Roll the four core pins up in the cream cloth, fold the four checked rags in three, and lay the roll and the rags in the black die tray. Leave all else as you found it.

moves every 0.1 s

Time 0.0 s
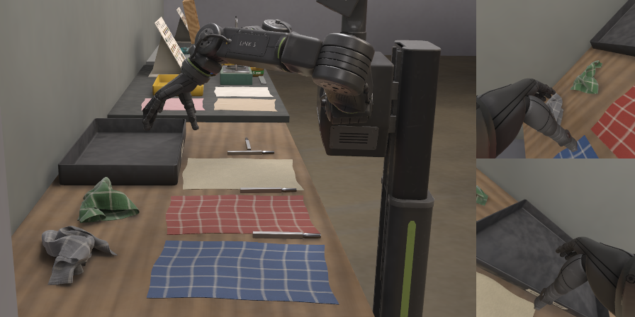C516 R454598731500600500400500508080t513490603i518589604m503590605r489590602l476588586e528549786 L464579599500600500600500492081t513510603i518411604m503410605r489410602l476412586e546538550

R501499500 L501499500
B497498501
B488493504
L503499501 B477486507
B466480511
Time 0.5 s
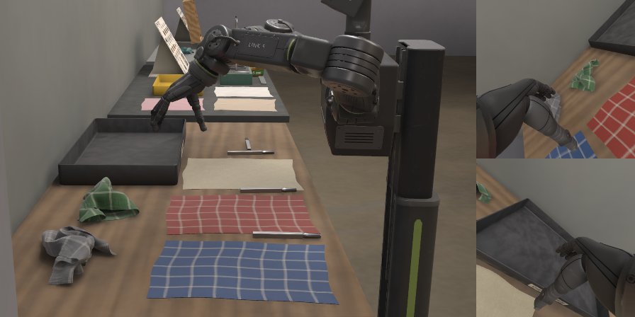C516 R459598731501600500400501507080t513490603i518589604m503590605r489590602l476588586e532549788 L470579600501600500600499494081t513510603i518411604m503410605r489410602l476412586e553538552

B457474514
B450470516
B446467517
B445467517
B447467517
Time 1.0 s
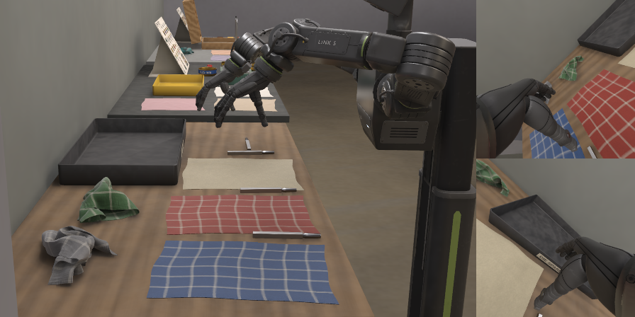C516 R485597739500600500400500501080t513490603i518589604m503590605r489590602l476588586e552549799 L505578609500600500600500500081t513510603i518411604m503410605r489410602l476412586e587538565

B451470516
B457474514
B466480511
B476486508
B488492504
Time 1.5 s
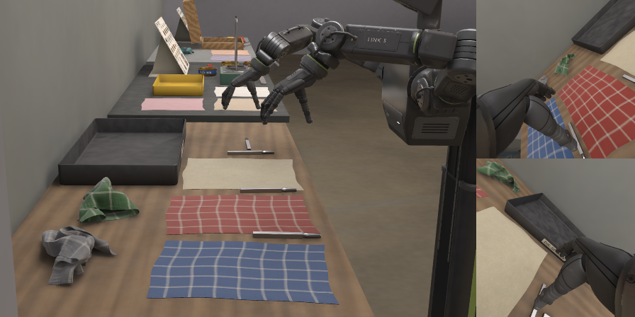C516 R502597745500600500400500496080t513490603i518589604m503590605r489590602l476588586e568549808 L527578616500600500600500504081t513510603i518411604m503410605r489410602l476412586e613538576

R498501498
hold
hold
hold
hold
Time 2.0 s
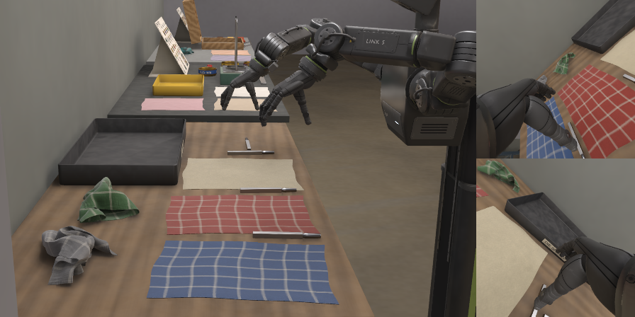C516 R501598745500600500400500496080t513490603i518589604m503590605r489590602l476588586e568549809 L526579616500600500600500504081t513510603i518411604m503410605r489410602l476412586e614538577

hold
hold
hold
hold
hold
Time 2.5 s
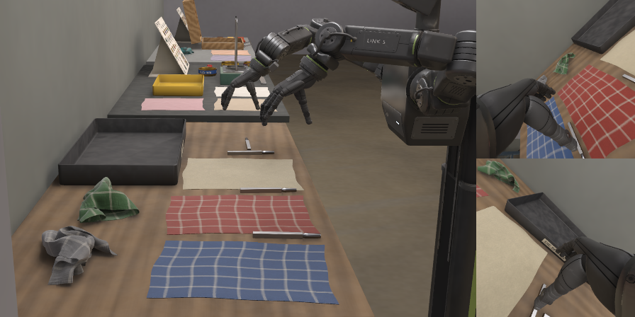C516 R501598745500600500400500496080t513490603i518589604m503590605r489590602l476588586e568549809 L526579616500600500600500504081t513510603i518411604m503410605r489410602l476412586e614538577

hold
R501497501 L502497501
R501492501e499493499 L501492500e499491501
R501484500e499484499 L501484500e499483501
R501475500e499477499 L501475500e499476501
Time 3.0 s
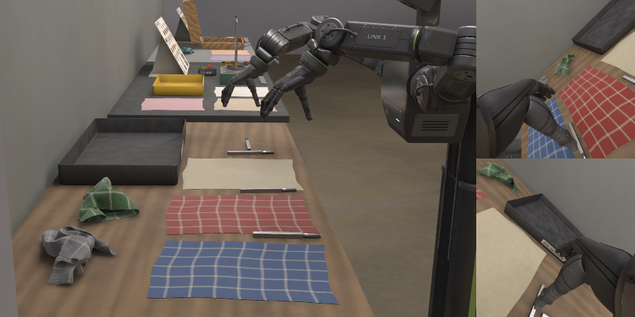C516 R502594745500600500400500496080t513490603i518589604m503590605r489590602l476588586e568547809 L526575616500600500600500504081t513510603i518411604m503410605r489410602l476412586e614536577

R501470500e499474499 L502469501e499472501
R501469501e500473499 L501468501e499471501
R501471501e500473499 L501470500e499472501
R501473501e500474499 L501473500e499473501
R501475500e499475499 L501476500e499474500
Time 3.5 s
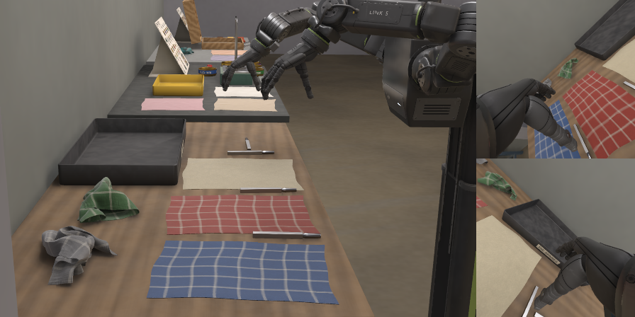C516 R502583745500600500400500496080t513490603i518589604m503590605r489590602l476588586e569536809 L526564616500600500600500504081t513510603i518411604m503410605r489410602l476412586e614525577

R501474500e499475499 L501475500e499473500
R501474500e499474499 L501474500e499473500
R501473500e499474499 L501473501e499473500
R501473501e499474500 L502473501e499473500
R501475501e499474500 L502475501e499473500
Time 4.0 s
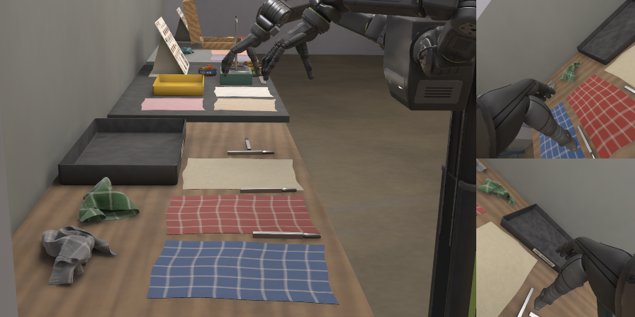C516 R501571745500600500400500496080t513490603i518589604m503590605r489590602l476588586e568525809 L526552616500600500600500504081t513510603i518411604m503410605r489410602l476412586e614514577

R502481501e499477500 L502481500e499477499
L501489500
hold
R501499500
hold
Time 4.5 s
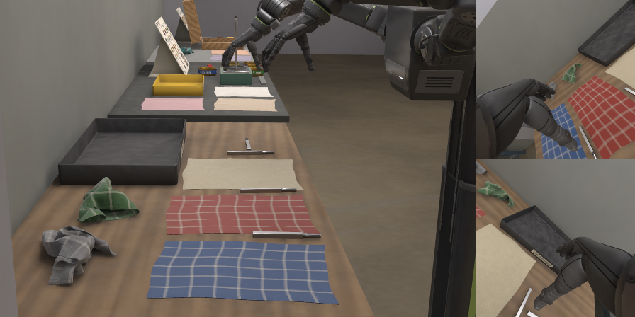C516 R502568745500600500400500496080t513490603i518589604m503590605r489590602l476588586e568519809 L526549616500600500600500504081t513510603i518411604m503410605r489410602l476412586e614508577

hold
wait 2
L502500498
L503502492500501499500
L504505483500501497500e505506497
L505510473500502495500e508508496
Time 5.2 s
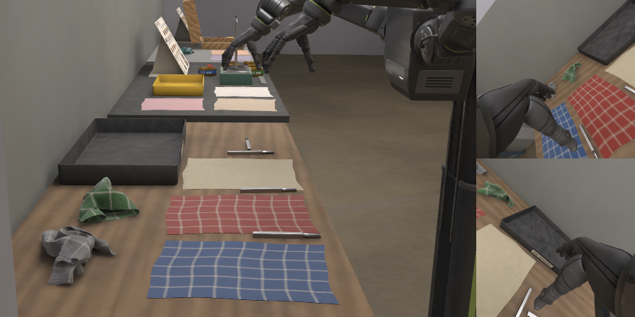C516 R502568745500600500400500496080t513490603i518589604m503590605r489590602l476588586e568519809 L527550613502600500600498503081t513510603i518411604m503410605r489410602l476412586e615510576

L508516465500504493500e510512495
L510523459501507492500e511519493
L513530455502510491500e511525492
L514538455503513491500e511531491
L516546459505517491500
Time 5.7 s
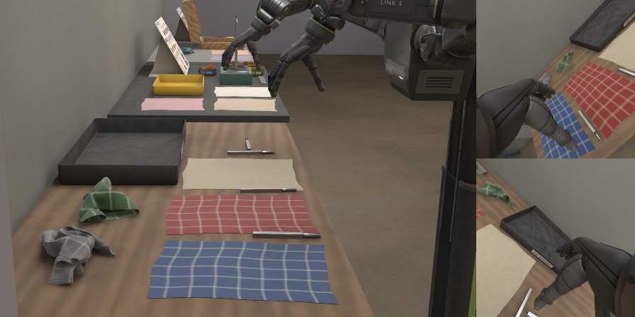C516 R502568745500600500400500496080t513490603i518589604m503590605r489590602l476588586e568519809 L531560597513599502599487492081t513510603i518411604m503410605r489410602l476412586e620519573

L515554465506522491500e502537493
L514560474508527492500e494541494
L511564484509532495500e488544495
L506566494510535498500e483546498
L502564503509538501500e476545500
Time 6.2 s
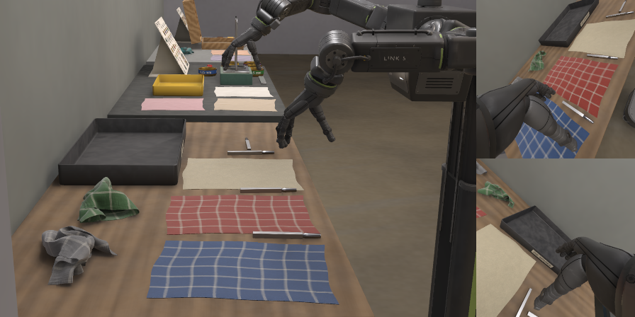C516 R502568745500600500400500496080t513490603i518589604m503590605r489590602l476588586e568519809 L535582586524597506589481458081t513510603i518411604m503410605r489410602l476412586e618535570

R501499501 L498561510509540504500e471541503
L494554515508541507500e464528505
L490547517506540509500e461518507
L488539515504538511500e461510508
L488531512502536512500e463506509
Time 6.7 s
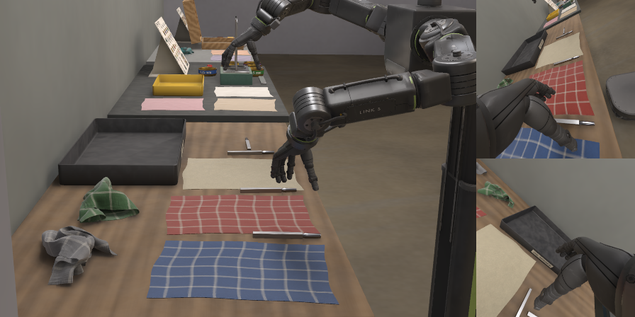C516 R501568745500600500400500496080t513490603i518589604m503590605r489590602l476588586e568519809 L532608591519598505548496412081t513510603i518411604m503410605r489410602l476412586e605547573

L488523509501533512500e465504510
L488517505500529511500e468499510
L488512503499525510500e472496510
L489507500499520509500e476495508
L491503499498516507500e482496507
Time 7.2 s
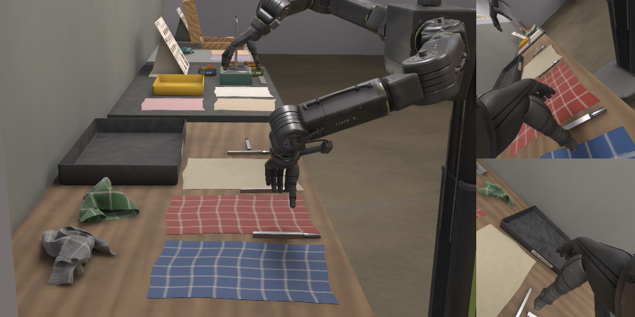C516 R502568745500600500400500496080t513490603i518589604m503590605r489590602l476588586e568519809 L526616593505600502508501400081t513510603i518411604m503410605r489410602l476412586e592547576

L495501498499511505500e488497505
L498499499499506503500e493497503
hold
hold
hold
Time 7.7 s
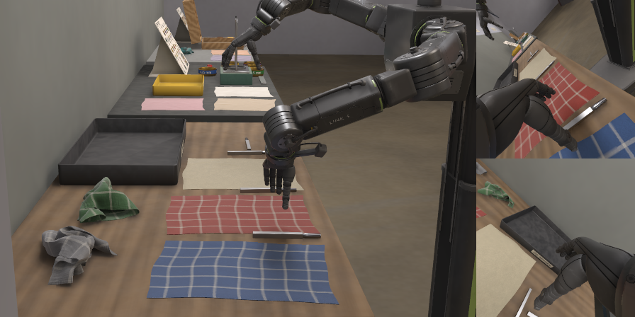C516 R502568745500600500400500496080t513490603i518589604m503590605r489590602l476588586e568519809 L524616592500600500498500400081t513510603i518411604m503410605r489410602l476412586e589546577

hold
hold
hold
L502498502
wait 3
R502504502500496500500t500501500r500499500l500499500 L501500501t500499500r500501500l500501500
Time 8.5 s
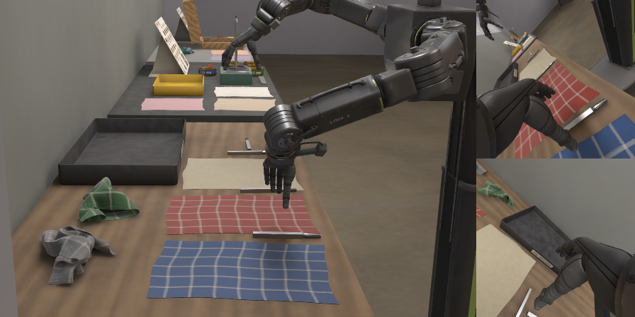C516 R502568745500600500400500496080t513490603i518589604m503590605r489590602l476588586e568519809 L525616592500600500498500400081t513510603i518411604m503410605r489410602l476412586e590546577

R502509504500493500500t500507502i500496501m500498500r500497500l500498501 L501501501t500493502i500504501m500502500r500503500l500502501
R503514505500489500500t500502501i500498501r500498500l500499501 L501502501t500498501i500502501r500502500l500501501
R503516507500487500500t500511502i500496501m500497500r500497500l500498501 L501503501t500489502i500504501m500503500r500503500l500502501
R503518507500485500500t500501500i500499500m500497500 L501503501t499500500i500501500m500503500
R504521507500484500500t500501500i500497500r500498500l500499500 L501503501t500499500i500503500r500502500l500501500
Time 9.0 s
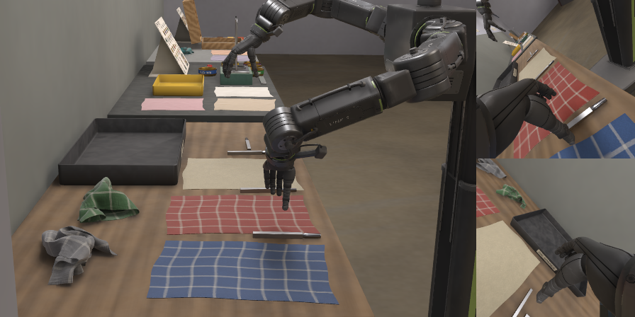C516 R502574747500600501402501479076t513497605i518585605m503586605r490586602l477583588e571523812 L525617592500600500499500400076t512503605i518415605m503414605r490414602l477417588e589546577

R504522507499483501500t500500501i500498500r500497500l499500500 L501504501t500499500i500502500r500503500l499500500
R504524508499482501500t500514502i500491502m500496500r500496500l500499500 L501504500t501485502i500509502m500505501r500505500l500501500
R504524509499481500500t500500499i500497500m500495500r500496500 L501504500t500498499i500503500m500505500r500504500
R504526509500480500500t500501500i500498500m500498500r500495500l500498501 L501504500t500492501i500506501m500503500r500505500l500502501
R504527509500479500500t500515500i500491500m500495500e505509505 L501505501t500507499i500497499r500502500
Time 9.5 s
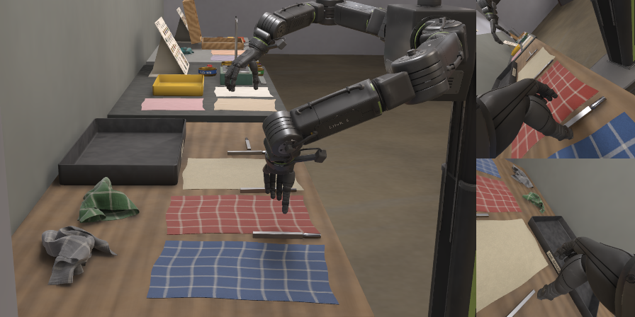C516 R504584750500600500412500453067t513500606i518579606m503582605r490580602l477579590e574529816 L525619592500600500498500400063t513496606i518422606m503419605r490420602l477421590e589547578

R504528509500478500500t500499499i500499499r500496500l499499501 L502505501t500501499i500501499m500505500r500505500l499501501
R504528509500478500500i500498499m500495500r500497500 L502505501t500503499m500505500r500503500
R504528509500477500500t500492498i500500499m500495500r500495500l500497501 L502505500i500503500r500505500l500503501
R504529510500477500500t500499499m500496500 L501505500t500499499i500504500m500504500
R505529510500477501500t500503500i500496500m500495500r500495500l500496501 L501505500t500498499i500505500m500505500r500505500l500504501
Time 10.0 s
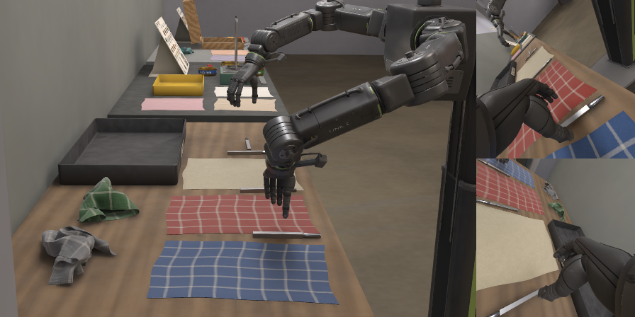C516 R505597754501600500432501427059t513502605i518574605m503574605r490574602l477576591e575533817 L525622592500600500499500400061t513498605i518425606m504425605r490426602l477424591e588548578

R505529510500477501500t500504500m500496500 L501505501t500497500m500505500
R504529509500477501500t500504500i500495500m500495500r500496500l500495500 L501505501t500495500i500505500m500505500r500505500l500505500
R504528509499477500500t500504500r500497500 L501506501t500495500i500504500m500504500
R504528508499477500500t500504500i500495500m500495500r500496500l500496500 L501506500i500505500m500505500r500504500l500504500
R505528509500478500500t500504500 L501505500t500496500i500504500r500503500
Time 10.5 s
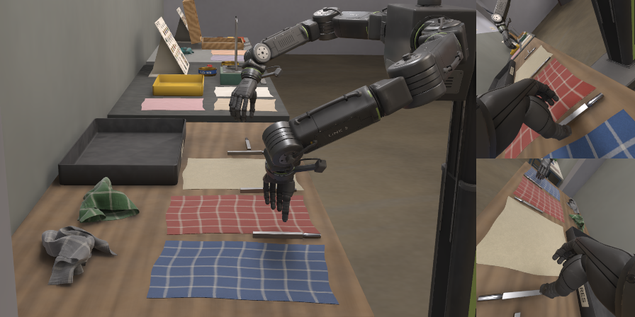C516 R506609757501600500459500409047t513508605i518568605m504568605r490568602l477570592e574541816 L525624592500600500498500400048t513493604i518432605m504432605r490432602l477430592e587549579

R505527508500479501500t500504500i500496500m500496500r500496500l500496500 L501504500t500495500i500505500m500504500r500504500l500504500
R504526508500479501500t500504500e489514491 L501504500t500495500
R504525508500480501500t500505500i500496500m500496500r500496500l500496500 L501505501t500495500i500504500m500504500r500504500l500504500
R504523507500481500500 L501505501t500496500
R503522507500482500500t500505500i500497500m500497500r500496500l500497500 L501504501t500495500i500503500r500503500l500503500
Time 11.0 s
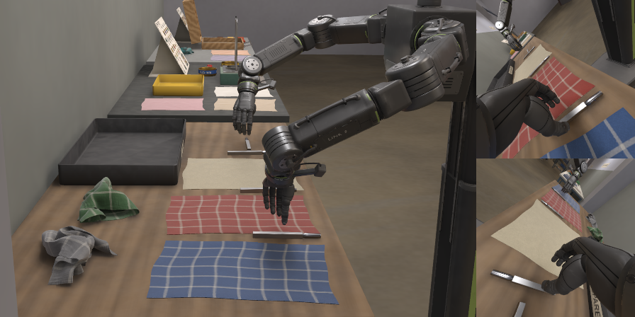C516 R508620761500600500487500401036t513514605i518563605m504563605r490564602l477565592e570547813 L525627592500600500498500400036t513486604i517437605m504437605r490437602l477435592e587551579

R503520507500484500500m500499500 L501503500t501480496i500511498m500506499r500502500
R503519506500485501500t501514497i500493499m500496499r500497500l500498500 L501503500t500497500i500503500m500503500r500503500l500502500
R503517505500487501500t500502500i500498500m500498500 L501503500t500492498i500505499m500504499
R503514505500488500500t500510498i500495499m500497499 Lt499506501i500496501m500499500
R503510503501492500500t499496501i500502501m500500501 L501501501
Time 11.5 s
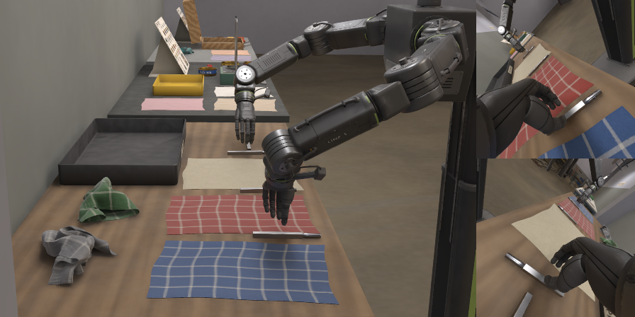C516 R508627763500600499508499400022t513524604i518557605m504559605r490560602l477562592e567552809 L525628592500600500499500400023t513477603i517442605m504441605r490440602l476438592e586551580

hold
hold
Ri500501500
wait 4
R501499501
hold
hold
R502506502 L502505501
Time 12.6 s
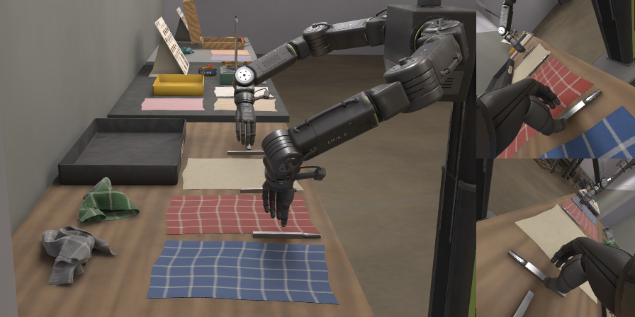C516 R509628763500600500510500400028t512519604i518560605m504560606r490560602l477562592e566553809 L525628592500600500498500400028t512480604i518440605m504440605r490440602l476438592e586551580

R503512504 L503510501
R504518505 L504515502
R503518505 L504515502500501501500
R503513503 L503511502
R502506502500499500500
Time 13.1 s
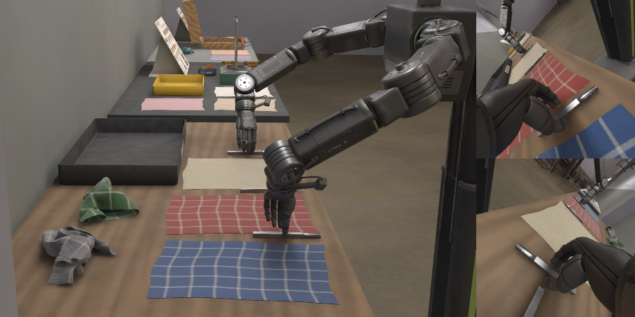C516 R509635765500600500510500400028t512519604i518560605m504560606r490560602l477562592e566556808 L526634593500600500498500400028t512480604i518440605m504440605r490440602l476438592e586554580

Re497499497
hold
hold
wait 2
R501500500
R501501500 L501500500
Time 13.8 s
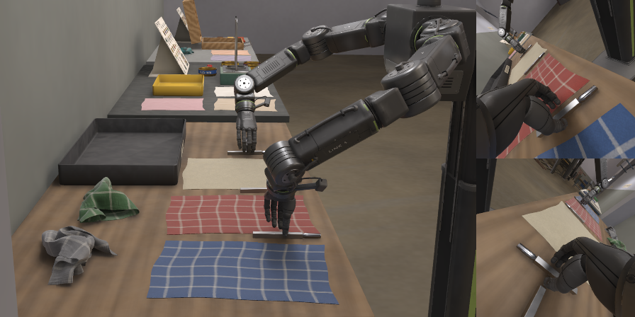C516 R509635765500600500511500401028t512519604i518560605m504560606r490560602l477562592e566556807 L526634593499600500498500400028t512480604i518440605m504440605r490440602l476438592e586554581

R501502500 L500501500
R501503500
R501503500 L501502501
R501503500 L501502501
R501503500500501500500 L501502501499499500500
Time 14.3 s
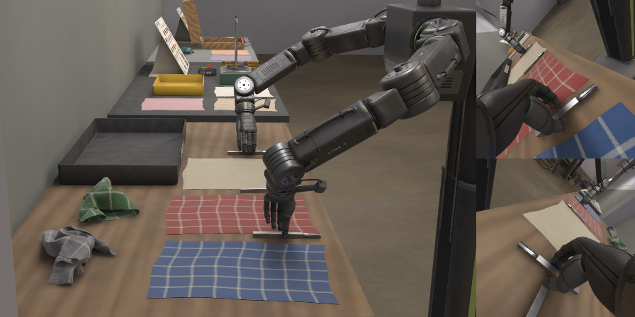C516 R509636765500600500511500401028t512519604i518560605m504560606r490560602l477562592e566556807 L525635593499600500498500400028t512480604i518440605m504440605r490440602l476438592e585555581

R501503500 L501501500
R500503500 L501501500
R500503500 L501501500
R501499500 L501499501
hold
